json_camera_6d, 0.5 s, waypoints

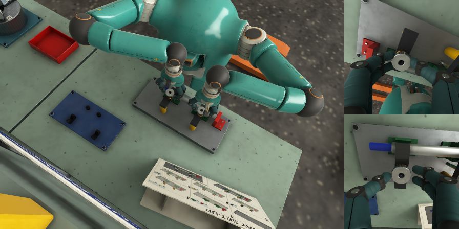R -9 -91 913, -9 42 90, 91 40 -10, 39, tips 0 -29 145, 12 27 146, -12 27 147. L 118 -17 892, -9 42 90, -97 -24 2, 26, tips 0 23 144, 12 -20 146, -12 -21 146. Camera 1766, 9 -42 -90
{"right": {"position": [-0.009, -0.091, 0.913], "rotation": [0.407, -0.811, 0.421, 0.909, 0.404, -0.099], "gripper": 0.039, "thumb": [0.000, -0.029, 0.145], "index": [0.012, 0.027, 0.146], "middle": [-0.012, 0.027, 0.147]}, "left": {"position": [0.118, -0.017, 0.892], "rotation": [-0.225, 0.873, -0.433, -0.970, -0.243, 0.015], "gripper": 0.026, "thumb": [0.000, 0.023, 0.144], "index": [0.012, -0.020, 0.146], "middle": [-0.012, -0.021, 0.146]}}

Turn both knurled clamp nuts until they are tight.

{"right": {"position": [-0.008, -0.092, 0.913], "rotation": [-0.693, -0.676, 0.250, 0.716, -0.603, 0.352], "gripper": 0.040, "thumb": [0.000, -0.030, 0.145], "index": [0.012, 0.028, 0.146], "middle": [-0.012, 0.027, 0.147]}, "left": {"position": [0.119, -0.019, 0.892], "rotation": [-0.986, 0.093, -0.138, -0.142, -0.902, 0.408], "gripper": 0.012, "thumb": [0.000, -0.006, 0.130], "index": [0.012, 0.002, 0.137], "middle": [-0.012, 0.001, 0.137]}}
